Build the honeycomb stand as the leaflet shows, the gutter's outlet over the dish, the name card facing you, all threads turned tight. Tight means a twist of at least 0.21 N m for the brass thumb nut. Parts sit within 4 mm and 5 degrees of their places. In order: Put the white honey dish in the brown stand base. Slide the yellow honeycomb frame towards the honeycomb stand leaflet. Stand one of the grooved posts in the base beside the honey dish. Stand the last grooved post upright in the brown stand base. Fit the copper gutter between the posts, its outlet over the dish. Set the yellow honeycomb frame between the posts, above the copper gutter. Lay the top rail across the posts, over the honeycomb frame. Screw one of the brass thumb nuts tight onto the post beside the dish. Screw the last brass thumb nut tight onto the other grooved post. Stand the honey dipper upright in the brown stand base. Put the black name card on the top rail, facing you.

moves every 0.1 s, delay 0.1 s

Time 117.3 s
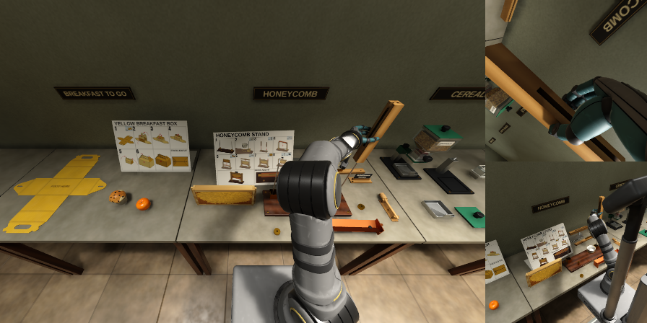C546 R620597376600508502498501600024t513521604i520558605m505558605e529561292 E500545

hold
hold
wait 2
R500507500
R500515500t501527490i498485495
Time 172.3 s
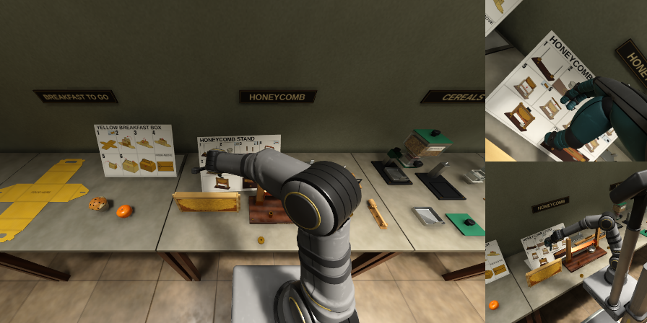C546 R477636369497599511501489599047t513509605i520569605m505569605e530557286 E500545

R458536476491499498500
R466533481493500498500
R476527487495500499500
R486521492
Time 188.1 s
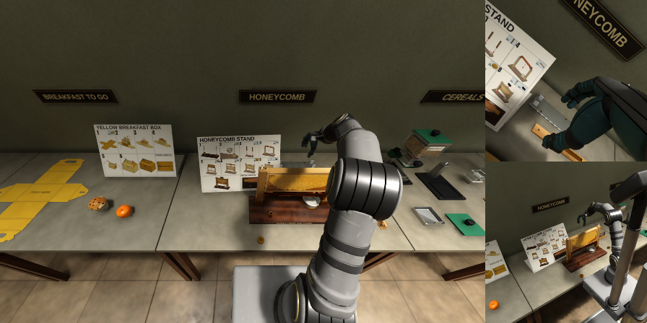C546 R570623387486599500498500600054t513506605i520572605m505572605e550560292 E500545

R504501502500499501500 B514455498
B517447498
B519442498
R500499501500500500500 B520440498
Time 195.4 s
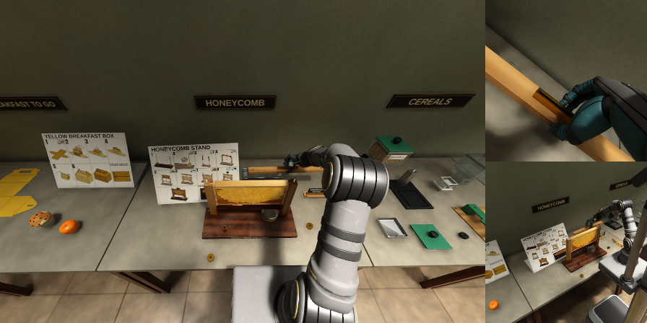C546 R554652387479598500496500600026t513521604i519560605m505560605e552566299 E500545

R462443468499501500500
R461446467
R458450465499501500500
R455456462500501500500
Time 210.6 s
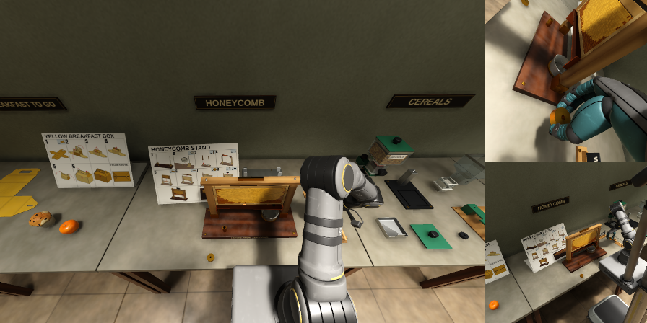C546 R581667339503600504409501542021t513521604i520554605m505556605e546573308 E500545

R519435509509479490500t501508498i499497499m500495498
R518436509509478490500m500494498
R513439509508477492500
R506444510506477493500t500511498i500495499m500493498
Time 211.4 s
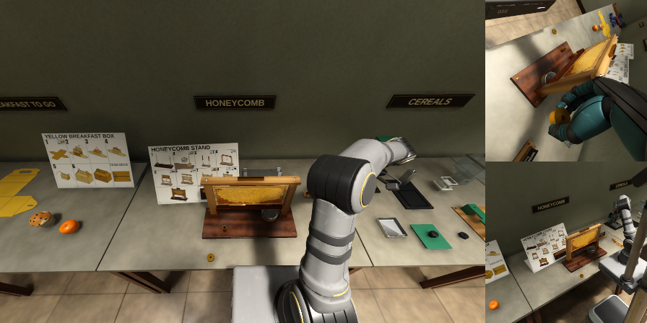C546 R586630345513597522401514497022t513521605i520555605m505555605e543562296 E500545

R444478512489478504500t501510498e492498497
R441480512488477504500t500509498i499497499m500495498e494499499
R442484511488478504500t500507498i499498499m500496498e493502504
R446488510488480504500t500506499m500496499e494504507
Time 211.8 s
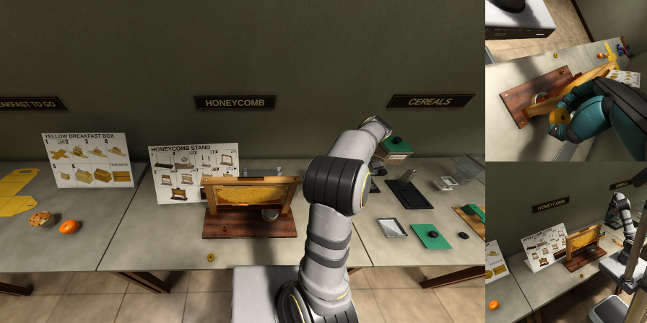C546 R570622348506599514404510472022t513521605i520555605m505556605e541561294 E500545

R454494508490484503500e496506508
R464499507492487503500t500509498i500497499m500494498e497506508
R476503504495492502500t501512497i500496499m500493497
R487505503497495502500t501511497
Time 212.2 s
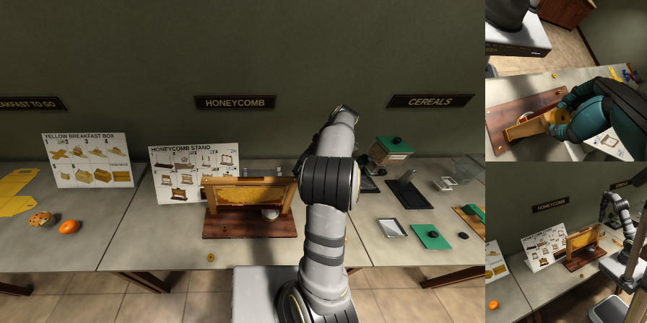C546 R554619351501600503412502453023t513520605i520555605m505556606e539562296 E500545

hold
R498503501
Rt500512497i499495499
Rt500514497m499492497
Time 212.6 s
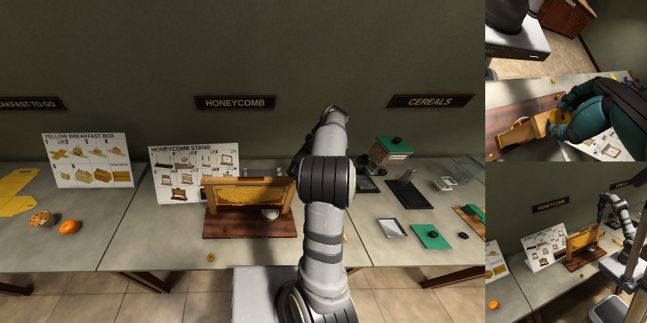C546 R551621351500600500414500449022t513521604i520555605m506555605e539563298 E500545

hold
hold
R501501499501500500500t500512497m500493497
R500503499502500500500t500511497i499496499m500494498
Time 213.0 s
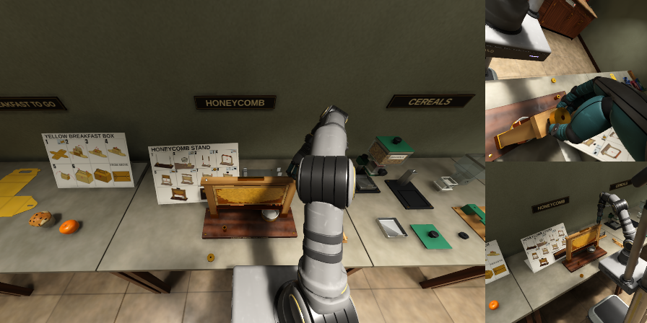C546 R551621351499600500414500449021t513521605i520555605m505555605e538563298 E500545

R500505498t500510498
R500506498502500500500i499497499
R500506499
R500505500501501500500t500510498
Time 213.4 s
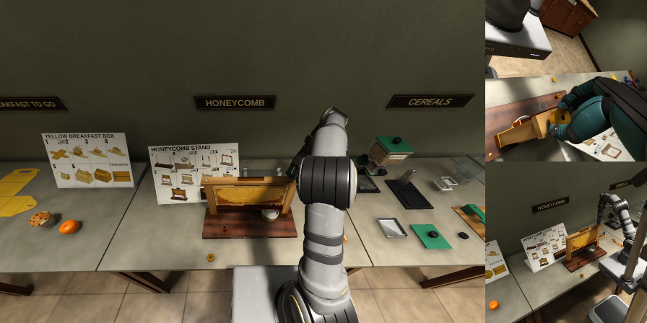C546 R551622351499600502414501449022t513521605i520555605m505556605e538563297 E500545

R500503500500508500500
R500501501500516500500
R500500500500523500500
R500500501500526500500
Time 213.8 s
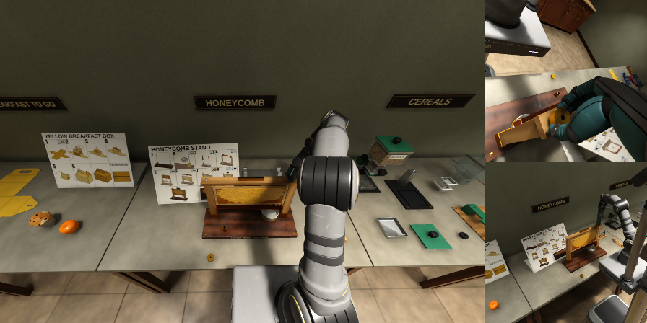C546 R551624351500600503411501455022t513521605i520555605m505556605e538562296 E500545

R500500500500527500500
R500500501500527500500
R500499501500527500500
R500499501500527500500
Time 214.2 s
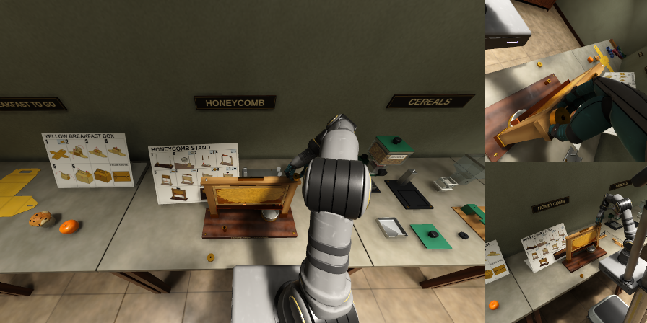C546 R551624351501600503402501482022t513521605i520555605m505556605e539559291 E500545

R500499501500527501500
R500500501500525501500
R501500500500518500500
R501500500500511500500
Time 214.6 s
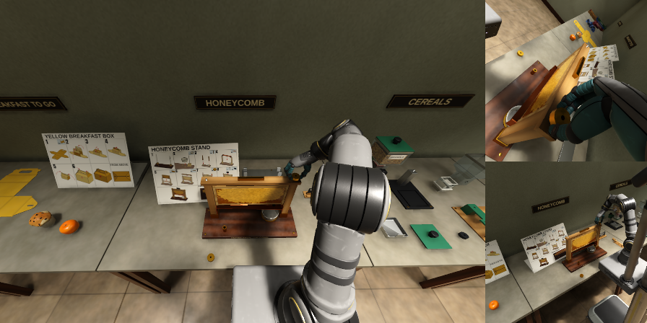C546 R550624351501600503401501511022t513521605i520555605m505556605e540556285 E500545

hold
hold
hold
hold
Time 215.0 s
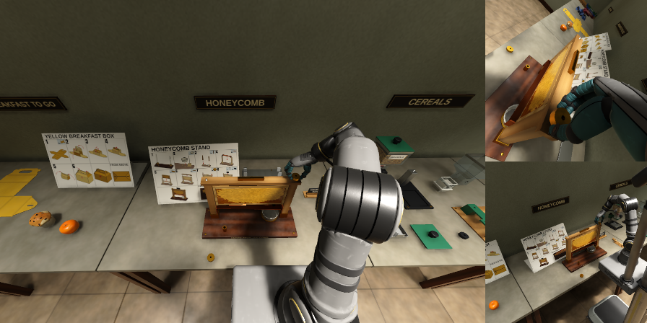C546 R551624351501600502402501520022t513521605i520555605m505556605e540555282 E500545

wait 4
R502500502499506501500
R502501502497516502500
R502501502497534502500
R502501502498552501500
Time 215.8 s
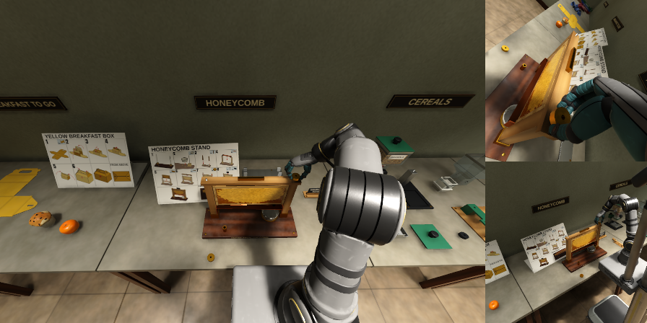C546 R551624351500600501404500529022t513521605i520555605m505556605e541555281 E500545

R502501501499565500500
R502502500500570500500m500493497
R502501501501569500500t500510497i500495499
R502500501502566500500t500510497m500491497
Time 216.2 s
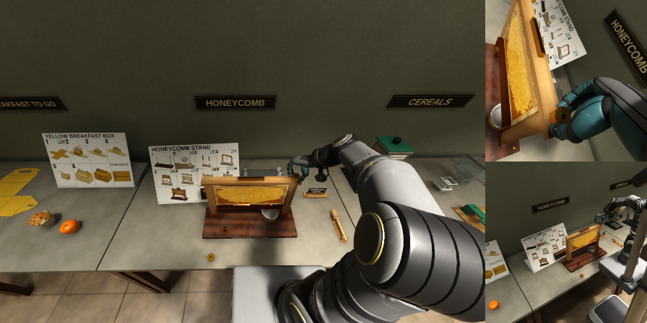C546 R551624351501600498442502582022t513522604i520556605m505557605e546551265 E500545

R502500501502562500500t500512497i499493499m500490497
R501500501502559500500t500514496i498491498m499488496
R501500501502558500500t500516496
R501501501501559500500t500515496
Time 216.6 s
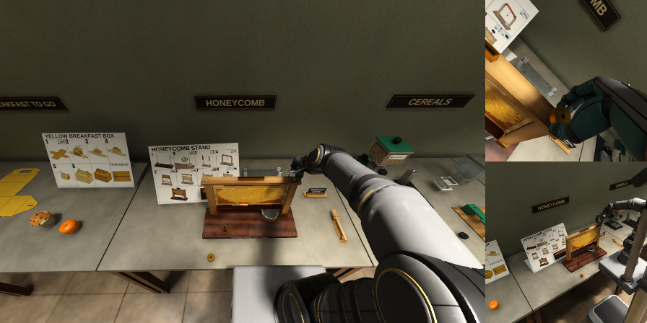C546 R551624351500600498506502600021t514522604i520556605m505556605e546551252 E500545

R502501501501562499500t500513496i499493498m500490497
R502501501501565499500t500512496m500492497
R502500501501569499500t500511497i499494498
R502500500501572499500m500491497
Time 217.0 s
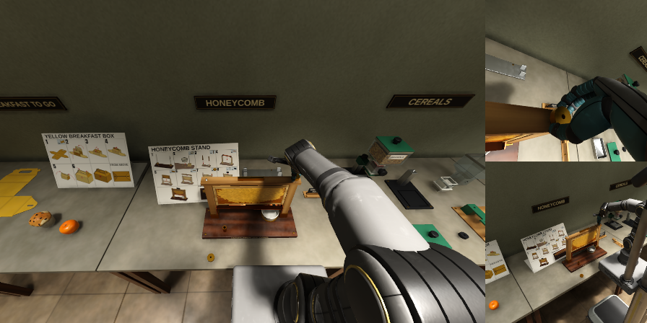C546 R551624351499600499565502576021t513522604i520555605m505556605e539551255 E500545

R502500500501574498500t500513497m500491497
R502500500500574498500t500516496i499493499m500490497
R501500500500574498500
R501500500500574499500i499494499m500491497
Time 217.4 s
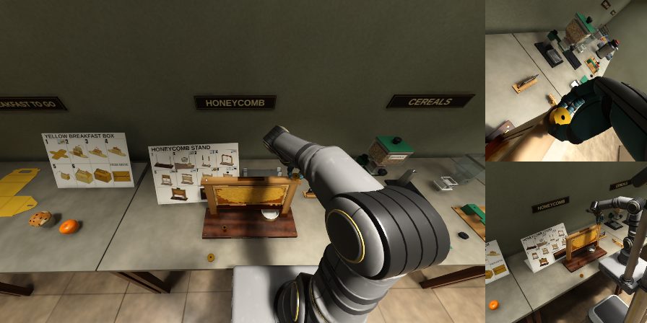C546 R551624352499600500600501507021t513521604i520554605m505555605e541552271 E500545

R501501499499574499500t501514496i499496498m500493497
R500501499499573500500t501506499i500498499m500497499
R500500500499571500500t501500500i500501500m499500500
R500500500499541500500t500499500m500501500
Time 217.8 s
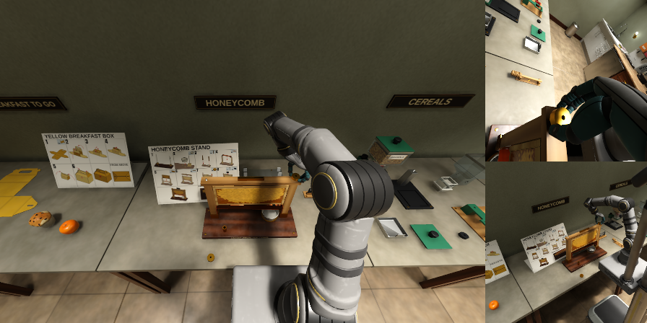C546 R551624351500600501581501441022t512521604i520555605m505556605e543558290 E500545

R500500500499497500500t500498500i500502500m500501500
R500500500500458500500t501498500i500502500m500502500
R500500500500436500500t501496500i500504500m500503500
R500499500500428499500t500493500i500509500m500508500
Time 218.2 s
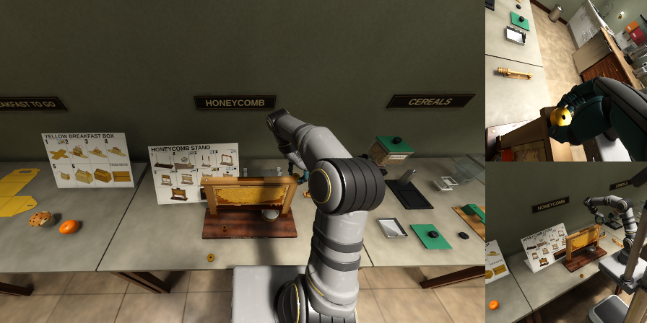C546 R551624351499600500574501433027t513518605i521557605m505558605e543560293 E500545

R500499500500425499500t500495500m500506500
R500499500500424499500t500497500
R500500500500424500500
R501500499500424500500
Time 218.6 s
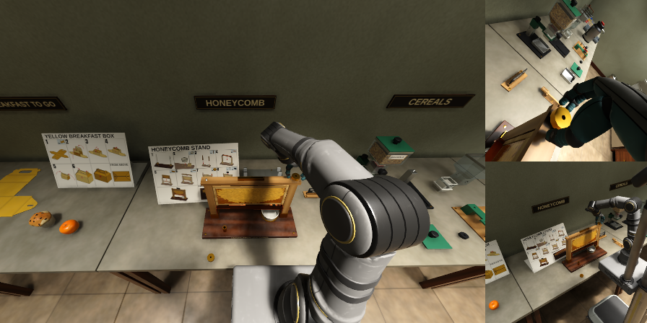C546 R551624352499600500600501507039t513513605i521565605m505565606e541553277 E500545

R501500499500425500500i499500500
R501499500501428499500
R500498501501432499500
R501498502502436500500
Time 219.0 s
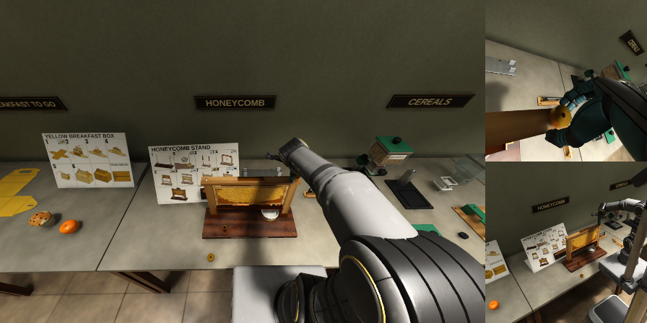C546 R551625351499600498564502577040t513513605i520566605m505565606e539551258 E500545

R501498502502440500500
R502498502502442500500
R502499502501442499500
R502500502501440500500
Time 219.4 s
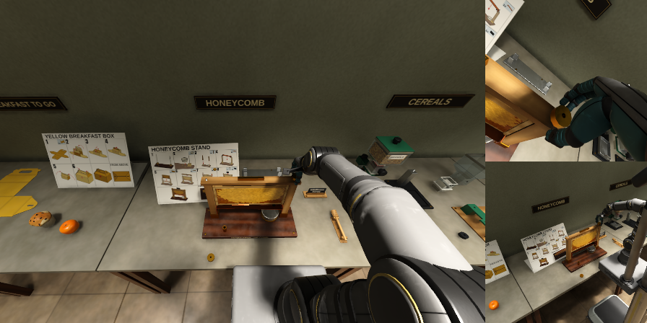C546 R551624351499600499504501600040t513513605i520566605m505565606e544551252 E500545

R502500502501437500500
R501499502501433501500
R501498502502429501500
R500497503503426501500e468512579
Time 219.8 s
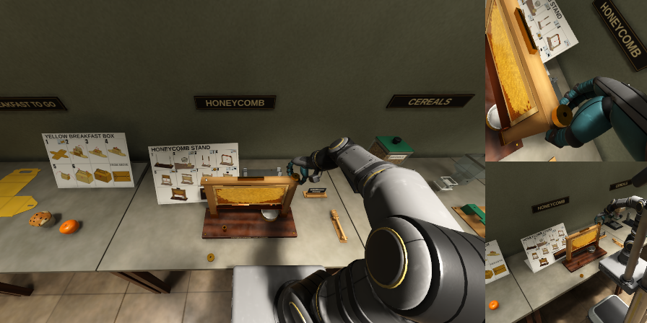C546 R551625351500600497441503580040t513513605i520566605m505565606e547551261 E500545

R500498503503424501500
R500499502502423502500
R500500500500423502500t500504500i500497500m500496500
R500501499499424501500t500509500i500491500m500495500
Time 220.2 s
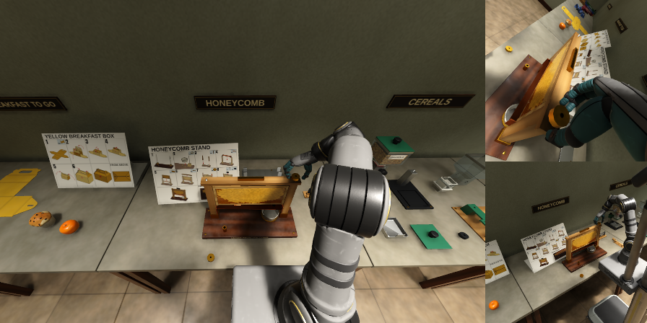C546 R551624352502600501401501512040t513513605i520565605m505565606e539556284 E500545

R500501499498430501500t500505500i500490500m500495500
R500500500499450501500t500505500i500495500m500494500
R501500500499472501500t500504500i501500500m500495500
Rt500504500
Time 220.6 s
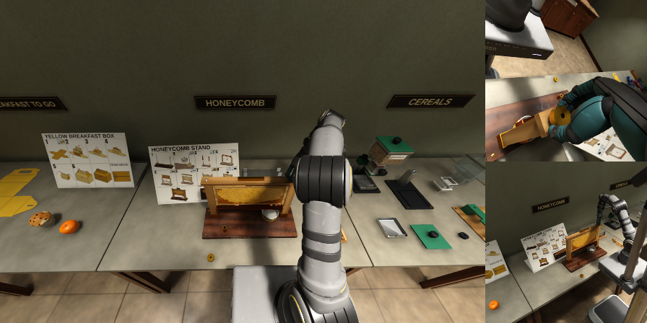C546 R551624351500600500416500445026t513519605i520559606m505558606e538564298 E500545

Rt500506499i500494499m500497499
Rt501517495i498489497m500491496
Rt502526490i498485496m500486494
R501500500500505500500t502521492i498488497m500488495
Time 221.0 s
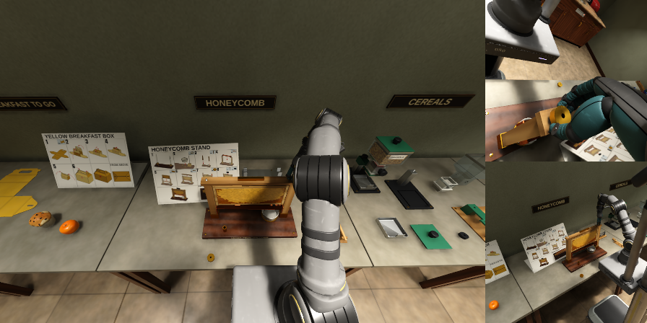C546 R551624351500600500420500440022t513522604i520557605m505557605e538565300 E500545

R501500500500525500500t502520493i498488497
R501500500500547500500t501518494
R501500500500564500500t501517495i498490497m499489496
R501500500500572500500t501515496i499491498m499491497
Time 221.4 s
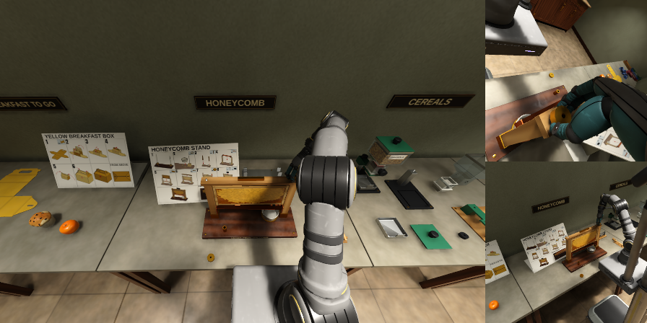C546 R551624351500600500406500465021t513523604i520556605m505557605e539563297 E500545

R501500501500575500500t501513497i499492498m500492498
R501500501500576501500t501511497i499493498m500493498
R501500500500576501500t501511497
R501501500500575501500t501510498i499494499m500494498
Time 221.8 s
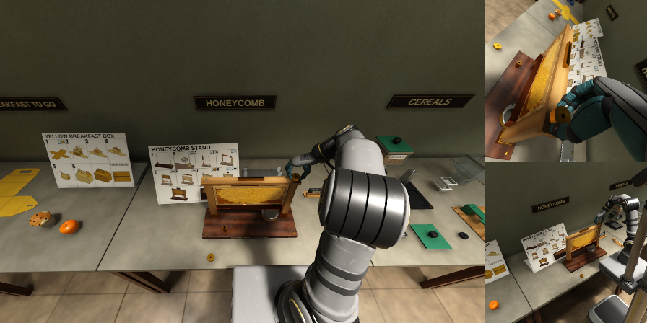C546 R551624351501600499410501544022t513522604i520556605m505557605e541554280 E500545

R501501500500571500500t501509498
R501500501501567500500t501510498m500493498
R501499501502563500500
R501499501502560499500
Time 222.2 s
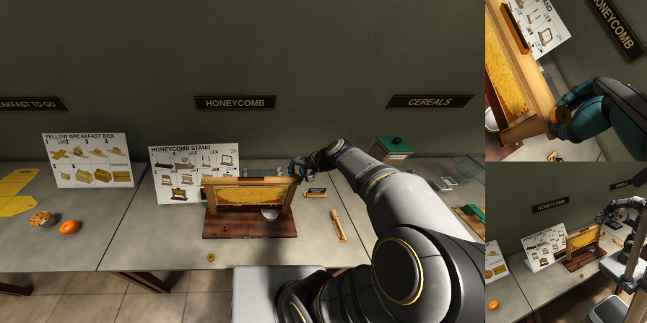C546 R551625351500600498466502594022t513523604i521557606m505558605e548551258 E500545

R501499501502558499500
R501500502501558499500t501508498m500493498
R501500501501559499500t501507498m500494498
R501500501500562499500i499494498
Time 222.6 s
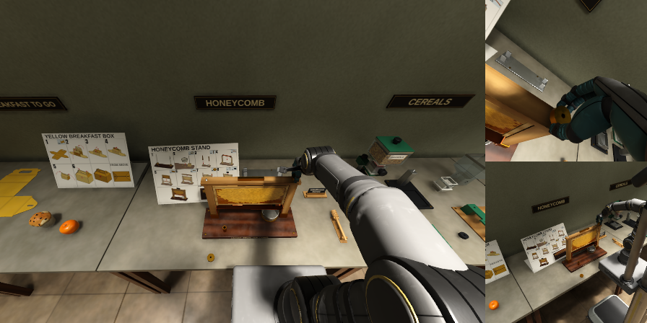C546 R551624351499600499521501598022t513522604i521557606m505557606e543551252 E500545

R502500501500568499500t501507498m500495498
R502500501500572498500m500493498
R502499501501575498500t501511497i498493498m499492497
R501499501500576498500t502515496i498492498m499491497
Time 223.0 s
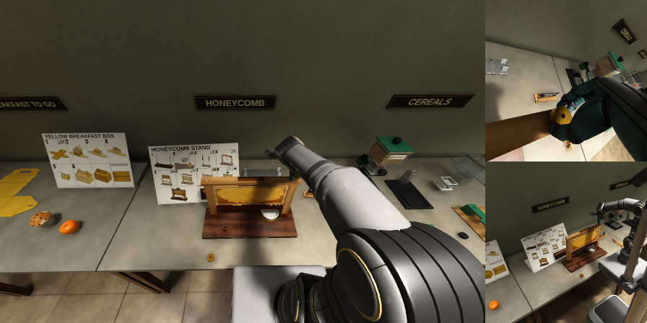C546 R551624351498600499579502562022t513522604i521556605m506557605e539551260 E500545

R501499501500577498500t502517495i498491498
R501499501500577499500
R501499500500576499500
R501500500499576499500t501509498i499496499m500496499
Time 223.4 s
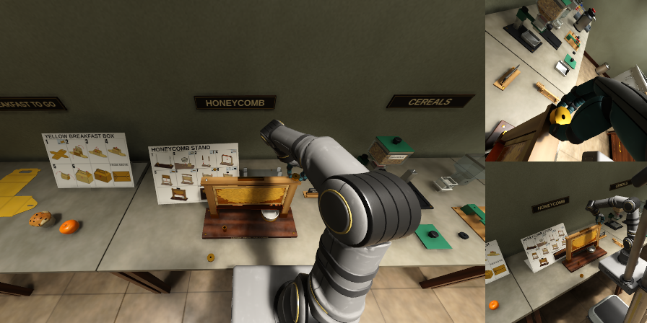C546 R551624351499600501597501474021t513522604i520555605m505556605e542554280 E500545

R501500500499576499500t501500500i500500499m500499500
R501499500499551500500t500499500i500501500m500501500
R501499500499507500500t500498500i500502500m500502500
R500499500500465500500t501498500i500502500m500502499
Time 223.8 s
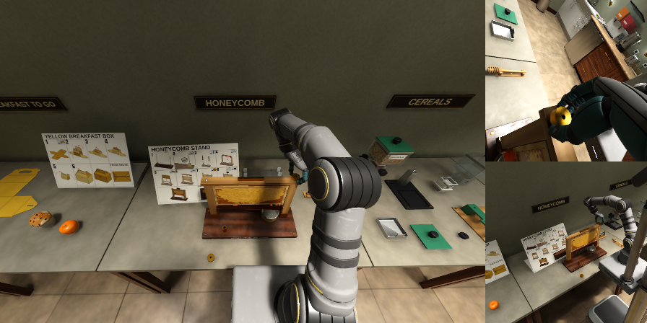C546 R551624351500600500556500417025t512520604i520557605m505558606e544561295 E500545

R500500500500439500500t501497500i500503500m500502500
R500499500500429500500t500494500i500507500m500506500
R501499500500425500500i500507500
R501499500500425499500
